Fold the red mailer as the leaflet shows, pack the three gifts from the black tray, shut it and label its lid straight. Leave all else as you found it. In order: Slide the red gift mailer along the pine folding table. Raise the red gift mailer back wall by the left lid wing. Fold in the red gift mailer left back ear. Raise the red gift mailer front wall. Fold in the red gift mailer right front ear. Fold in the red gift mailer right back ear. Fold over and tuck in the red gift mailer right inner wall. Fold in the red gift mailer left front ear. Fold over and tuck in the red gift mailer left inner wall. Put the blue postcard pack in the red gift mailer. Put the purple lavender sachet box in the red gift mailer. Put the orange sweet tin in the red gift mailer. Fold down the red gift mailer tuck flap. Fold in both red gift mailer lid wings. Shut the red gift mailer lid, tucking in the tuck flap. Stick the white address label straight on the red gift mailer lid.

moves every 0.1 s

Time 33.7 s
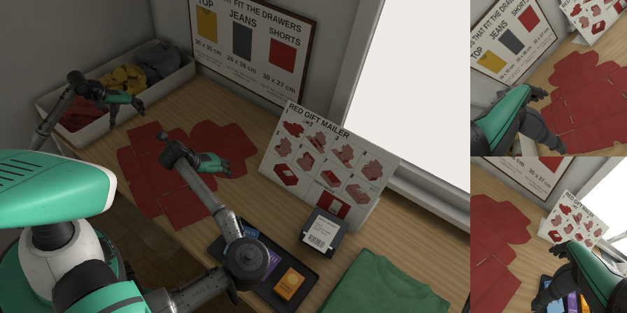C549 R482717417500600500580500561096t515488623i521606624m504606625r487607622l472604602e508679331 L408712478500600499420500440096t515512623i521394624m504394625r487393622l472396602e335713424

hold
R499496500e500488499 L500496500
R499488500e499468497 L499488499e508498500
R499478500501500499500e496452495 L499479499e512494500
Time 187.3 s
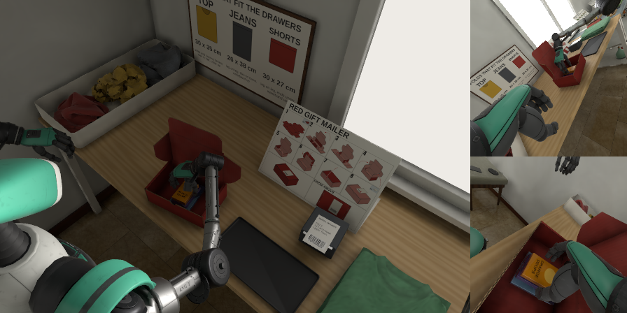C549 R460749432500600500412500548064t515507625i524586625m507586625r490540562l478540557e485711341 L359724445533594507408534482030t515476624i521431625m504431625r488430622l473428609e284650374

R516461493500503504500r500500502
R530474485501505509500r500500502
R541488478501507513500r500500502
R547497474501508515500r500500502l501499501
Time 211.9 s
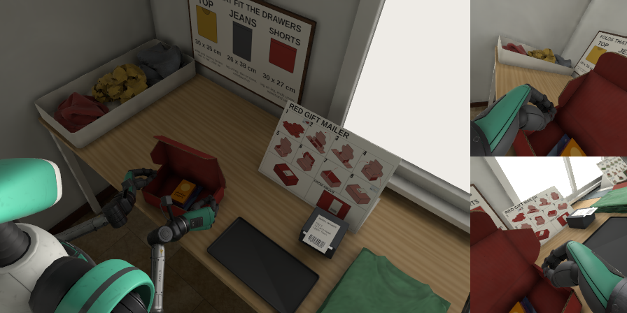C549 R480740413508546589600495494000t517548622i523555625m506549622r490543556l478542550e453737289 L433741438568545558563505423000t516453623i524447626m505450623r490457556l478458551e339736359

Lm500505497
L500500501
Lt501493497i498507497m501501499r499499498l500499499
Rt500505498i498494498m500501500r500501498l500501499 Lt499502500i500502499m501497501
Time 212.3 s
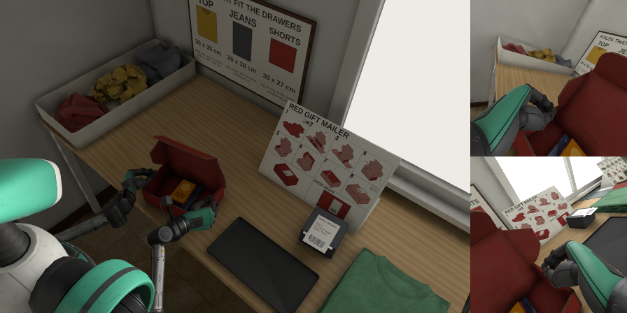C549 R480740413508546589600496494000t517548622i524555625m506549622r490543556l478542550e453737289 L433741438568545558563505423000t516453623i524447626m506450623r490457556l478458551e339736359

Rt499496501i500499499m500504502 L500500500r500501501l500501501
Rt498496501m500504502r500500501l501499501 Lr500502503l501502503
Ri500499500r500499504l501498503 Lm499499501r500502504l501502503
R504498499501497500500t498496501i499500500m500504502e511499496 L499497500500501500500t499501500i499500500m500497501r500500502
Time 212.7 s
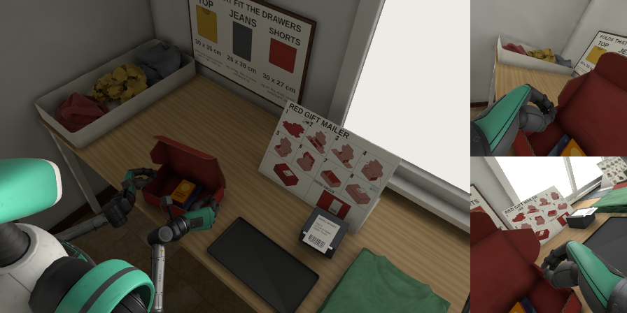C549 R480740413508546589600496494000t516546622i524555625m505551623r490543556l478541551e453737289 L433741438568545558563505423000t516455623i525447625m506449624r490458558l478459553e339736359

R510493498502493502500t498489501i500506500m500510502r500499504l500499503e525497490 L496493500500502499500t499509501i500493501m500491502r500501504l501502502
R516489496502490503500t498482501i500512500m501515501l501498506e533494486 L494490500500503499500t499518501i500486501m500484502r500500504l501501505
R518487496502489503500t499482501i500513500m501515500r500498506l500499504 L493489500499504499500t500519501i500485500m500485501r500501503l500501505
R518487496503488503500t500489501m501509500 L493488501499504499500r500500502
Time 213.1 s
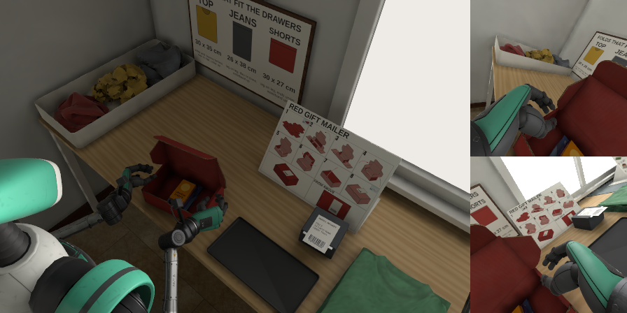C549 R485736412495544590600499506021t514529624i524566625m506566625r490541562l479539557e464735285 L431737438571544555560504420021t515471624i524435626m506434626r490459562l479461557e335735360

R517487496503488503500r500499505l500500502 L493488500500504498500t500505500r500500502l500500502
R517487496502488503500r500500502 L493488500500504498500r500500502
R517487496502489503500 L493488500499504499500r500500502
R517487496503489503500l500500501 L494488501499504499500
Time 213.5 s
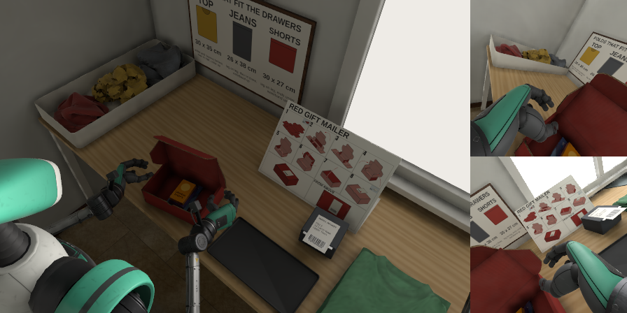C549 R491731411479540589597502522030t514524624i524569625m507569625r490540566l479539559e478729279 L428732438575543551556502417031t515476624i524431626m506430626r490459565l478461559e330734361

R517488497503488504500 L494489501500504499500r500501501
R516488498503488504500 L496488503500504499500t500499500i500502499m500502499
R515488499502488503500 L499486507500503499500t501494499i499504499m500504499r500500499l501500499
R510488508502491502500t501501500i500499500m500499500 L506485515500502499500t500496500i500504500r500500501l501500500e505499517
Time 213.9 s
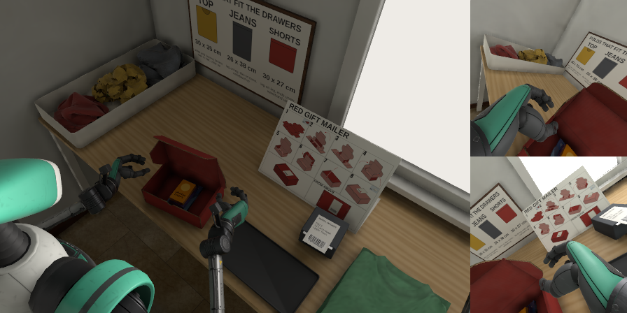C549 R496726410462535585592506538030t514524624i524569625m507569625r490540566l478539559e493719275 L427727439578542547551500414027t515474624i524433625m506432625r490460565l479461559e327732363

R503488522501495501500t501507499i500497500m500497500 L514487522t500495499i500502500r500499500e516501522
R496491531t500503500i500499500m500498500 L518491526t500501501r500500501l500500501e523502523
R492494530t500504500i500499500m500498500 L518495525t500498500i500502500m500501500e523501519
R492498520t501512497i499494499m499494498r500500498l501500498 L513497518t501489497i499506498m500505498r500500498l500500498
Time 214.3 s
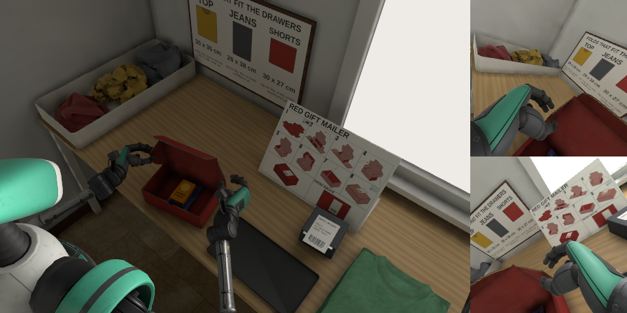C549 R496722420458534584590507543023t515529624i524568625m507567625r490540566l478539559e497719285 L433724449578542546550500414022t515472624i524435625m506434625r490460566l479461560e335732372

R495499508t500501500i500499500m500499500r499500500l501500500 Lt500498500i500501500m500501500r500501500l501500500
R498500501t500496501i500499501r500500501 L501499501t499504501i500498501m501499501r500500501l500500501
Rm500502501 Lt499507502r500500501l500500501
Rt500502500i500495500m500496500l500500501 Lt500498501i500503501m500503501
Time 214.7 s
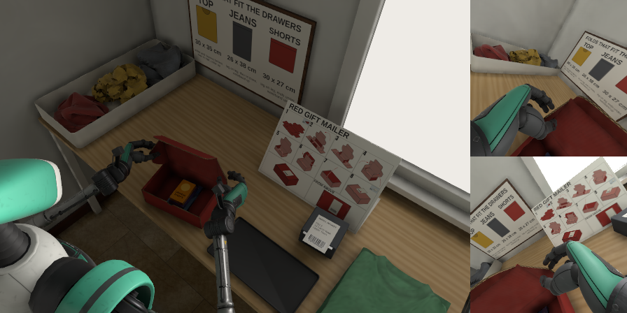C549 R495722422458534584590507542021t515529624i524565626m506565625r490540566l479539559e496720288 L435723451578542546550500414020t515471624i524436625m507435625r490460566l479461560e337732374

Rt500505500i500493499m500496500 Li500505500m500505500
Rt500506500i500493499m500496500 Lt500495500i500506500m500505500
Rt500504500i500495500m500496500 Lt500495500i500507500m500505500
Rt500504500i500496500m500496500 Lt500495500i500506500m500505500
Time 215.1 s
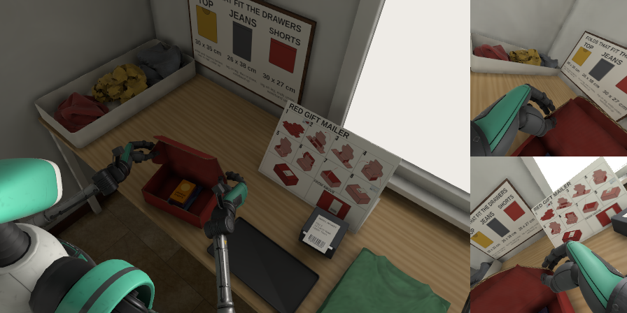C549 R495722422458535584590507542009t515535624i524558625m506560625r490540566l479539560e496720288 L435723451578542546550500414009t515465624i524442626m506441625r490460566l479461560e337732374

Rt500504500i500496500m500495500 Lt500495500i500507500m500505500
Rt500504500i500495500m500496500 Lt500497500i500502499m500505500
Rt500505500i500495500m500495500 Lt500501500m500505500
Rt500501500i500498500m500499500 Lt500491497i498508497m500503498r500500499l500500499
